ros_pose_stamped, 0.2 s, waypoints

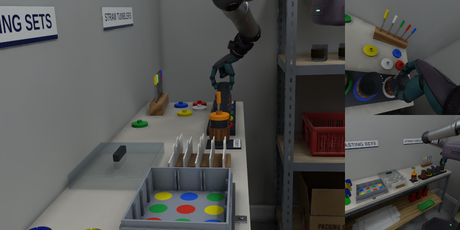R 434 -321 90, -1 0 -100, 90 -44 -1, 45, tips 15 14 124, 24 73 125, 7 74 125, -10 42 56, -22 42 51. Base. Camera 373 1251 385, 16 -95 -25, -99 -16 -5
pose: {position: {x: 0.4343, y: -0.3205, z: 0.0901}, orientation: {x: -0.850, y: -0.527, z: 0.001, w: 0.004}}
gripper: {position: 0.0448}
thumb: {thumb_x: 0.0153, thumb_y: 0.0139, thumb_z: 0.1243}
index: {index_x: 0.0240, index_y: 0.0731, index_z: 0.1250}
middle: {middle_x: 0.0067, middle_y: 0.0743, middle_z: 0.1250}
ring: {ring_x: -0.0099, ring_y: 0.0420, ring_z: 0.0561}
little: {little_x: -0.0219, little_y: 0.0420, little_z: 0.0508}
base: {forward: 0.0000, left: 0.0000, turn_left: 0.000}

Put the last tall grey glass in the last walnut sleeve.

pose: {position: {x: 0.4343, y: -0.3202, z: 0.0776}, orientation: {x: -0.850, y: -0.527, z: 0.002, w: 0.003}}
gripper: {position: 0.0301}
thumb: {thumb_x: 0.0163, thumb_y: 0.0328, thumb_z: 0.1213}
index: {index_x: 0.0228, index_y: 0.0636, index_z: 0.1232}
middle: {middle_x: 0.0064, middle_y: 0.0646, middle_z: 0.1223}
ring: {ring_x: -0.0104, ring_y: 0.0415, ring_z: 0.0568}
little: {little_x: -0.0214, little_y: 0.0416, little_z: 0.0510}
base: {forward: 0.0000, left: 0.0001, turn_left: 0.000}
